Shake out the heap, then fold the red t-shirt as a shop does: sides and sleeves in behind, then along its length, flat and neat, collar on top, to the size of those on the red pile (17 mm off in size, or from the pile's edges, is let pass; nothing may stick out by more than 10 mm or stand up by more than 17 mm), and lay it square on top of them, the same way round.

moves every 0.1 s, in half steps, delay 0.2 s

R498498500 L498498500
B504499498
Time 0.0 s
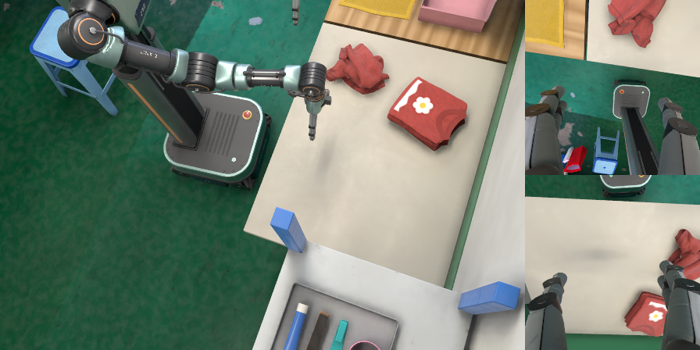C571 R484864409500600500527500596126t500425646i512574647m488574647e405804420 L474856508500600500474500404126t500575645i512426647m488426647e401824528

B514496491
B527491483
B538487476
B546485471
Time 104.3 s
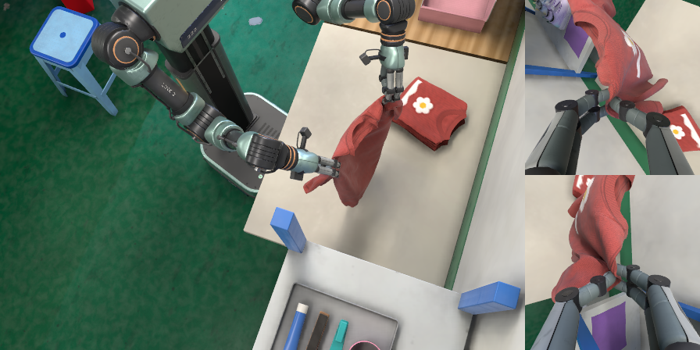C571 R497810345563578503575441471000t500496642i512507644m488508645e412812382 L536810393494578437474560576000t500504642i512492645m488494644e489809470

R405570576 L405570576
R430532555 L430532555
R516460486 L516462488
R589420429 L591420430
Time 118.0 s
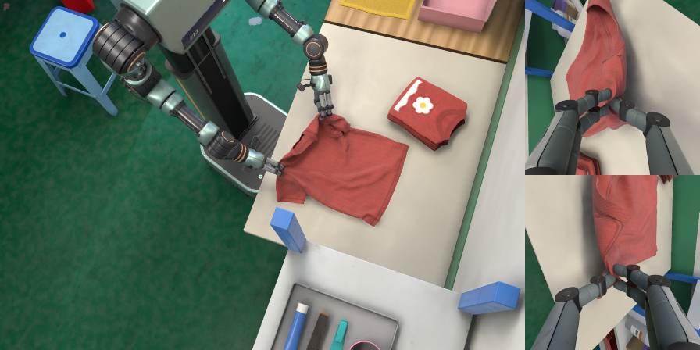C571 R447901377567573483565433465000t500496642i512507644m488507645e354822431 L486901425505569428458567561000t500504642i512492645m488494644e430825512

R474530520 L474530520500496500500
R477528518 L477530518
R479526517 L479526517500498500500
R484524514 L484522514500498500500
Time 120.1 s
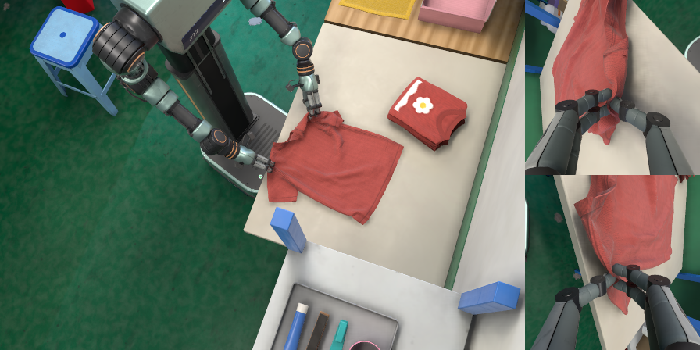C571 R438914384566573483565433464000t500496642i512507644m488507645e351821432 L477914432508569428455567559000t500504642i512492645m488494644e426823514

R523470483 L523470483500502500500
R534458475500500502500 L535458473500504500500
R544446469 L542448466500504498500
R549440463498502500500 L547440463500504498500
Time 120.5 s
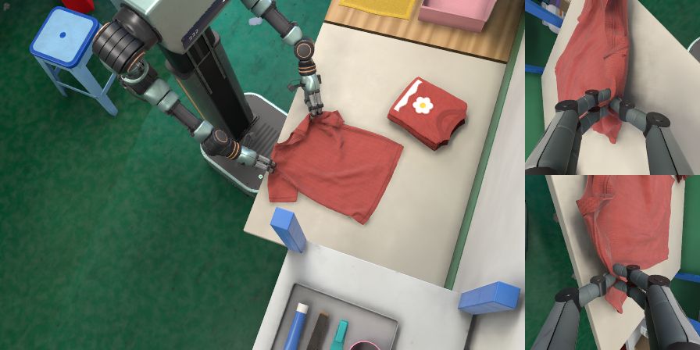C571 R440910382566573483565433464000t500496642i512507644m488507645e352821432 L480910430507569428455567559000t500504642i512492645m488494644e426823514

R551434462498502500500 L551434462500504498500
R549436461 L551436462500504500500
R551432460 L551434460500504500500
R551436462498502500500 L549436459500504498500
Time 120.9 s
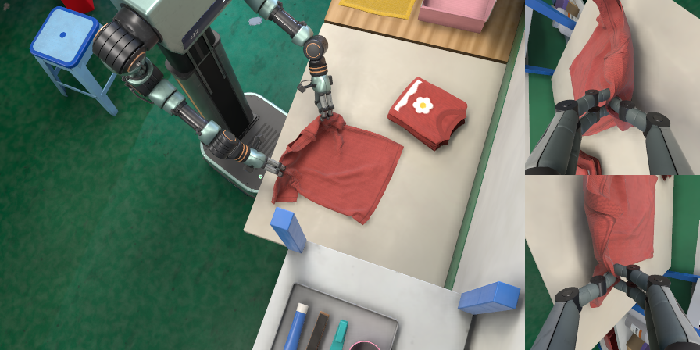C571 R450898375566573482565433464000t500496642i512507644m488507645e356822431 L489898423506569428458567561000t500504642i512492645m488494644e430825511

R551434460 L549434459500504498500
R549434459 L549434459500504500500
R551432460500502502500 L551432460500506500500
R553428458498502502500 L553428458500506498500
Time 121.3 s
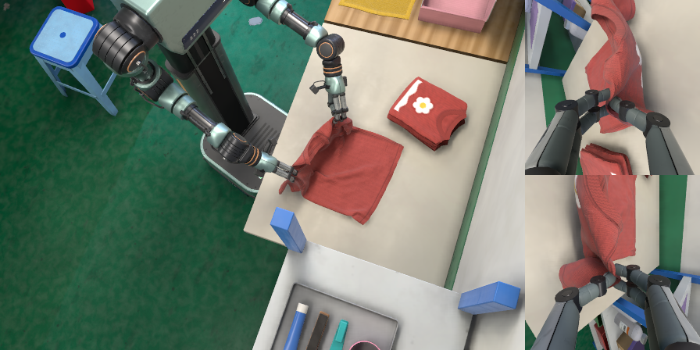C571 R461884366565573480565433464000t500496642i512507644m488507645e364825427 L500884414504569428460567562000t500504642i512492645m488494644e438827505

R553426458 L556426456500506498500
R558418455498500500500 L558418455500508500500
R558418455498500502500 L558418455500508500500
R558418455498500502500 L558418453500506500500
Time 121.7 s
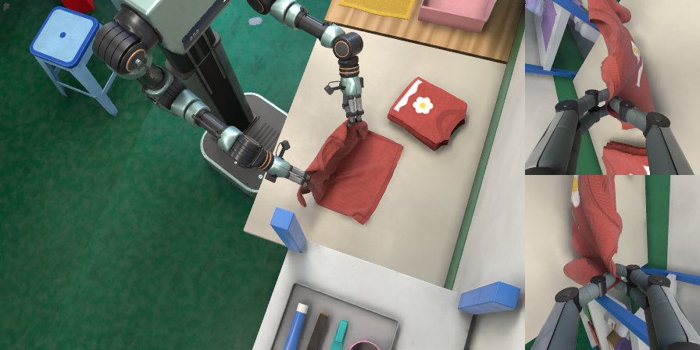C571 R473870356564574479565433464000t500496642i512507644m488507645e375827420 L512870404502570428463567564000t500504642i512492645m488494644e449827496

R556422454496500501500 L556420454500506500500
R554424454 L554424456500508500500
R550432457 L550432457500508500500
R543440458498502502500 L545440459500506500500
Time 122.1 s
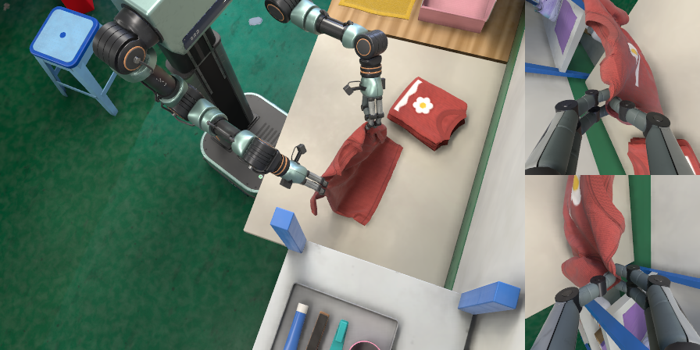C571 R486852346564574478566433465000t500496642i512507644m488507645e389826409 L525852394498570428467567566000t500504642i512492645m488494644e465824485

R539450462 L541450462498506500500
R534462465498502500500 L534462465498506500500
R528470468498502500500 L529470468
R525474470498502500500 L526474468500502500500
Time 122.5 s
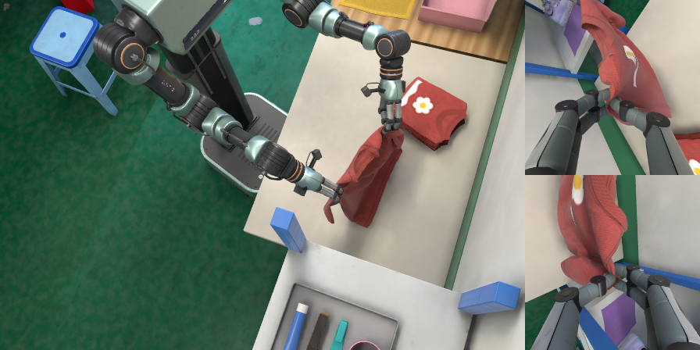C571 R496840336563574476566433466000t500496642i512507644m488507645e401822399 L535840384494570429470567568000t500504642i512492645m488494644e478817476

R523478469498502500500 L523476469500502500500
R521480471498502500500 L523478471500504500500
R521480473498504500500 L521480473
R520482475498504500500 L518484475498502502500
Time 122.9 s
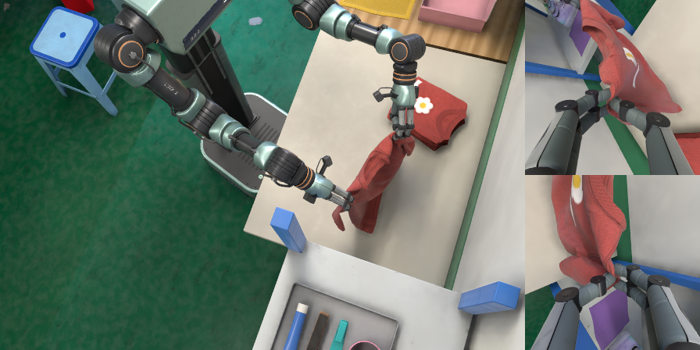C571 R502835329562574475566433465000t500496642i512507644m488507645e407818392 L541835377492570429471567569000t500504642i512492645m488494644e486811469

R516484474498504500500 L516484476498502502500
R512488478 L514486478500502500500
R507490481498502502500 L509490479500502500500
R505492485 L505494485500502500500
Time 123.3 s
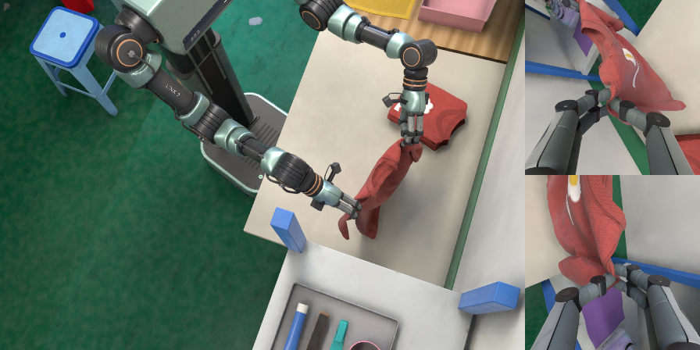C571 R507832323561574472565433464000t500496642i512507644m488507645e411814386 L546832371489569428472567569000t500504642i512492645m488494644e491804464

R502496490 L499496492500502500500
R499496496500502500500 L499496496498502500500
hold
L498496502500500500500
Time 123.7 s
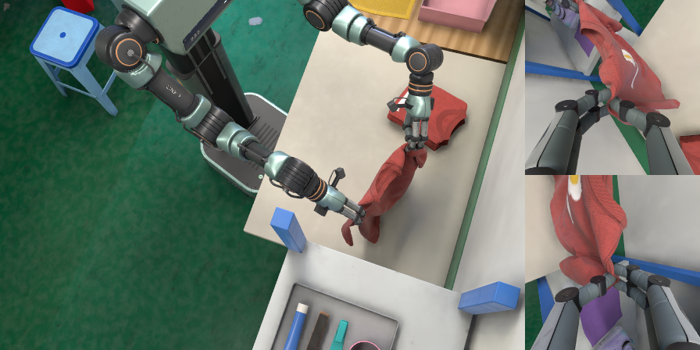C571 R508831319560574471565433464000t500496642i512507644m488507645e413812383 L548831367488569429473567569000t500504642i512492645m488494644e494800460

hold
hold
L498498502
hold
